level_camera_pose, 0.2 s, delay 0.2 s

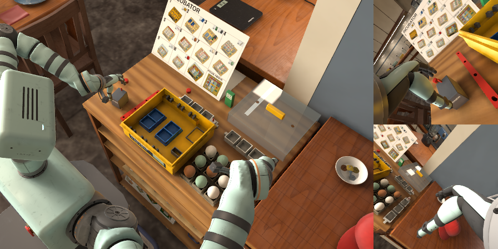R 175 768 340, 0 100 0, 68 0 74, 81, tips 13 -10 103, 18 89 104, 3 90 105. L -282 1075 864, 8 99 13, -53 15 -83, 75, tips 12 4 104, 18 -83 105, 4 -83 105. Base. Camera 1999, 0 84 55, 100 0 0
R544692335500600500568500574081t500500500i500500500m500500500 L429769466508599513447515417075t500500500i500500500m500500500 B500500500

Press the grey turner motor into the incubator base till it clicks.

L430776466508599513447515417075i500501500
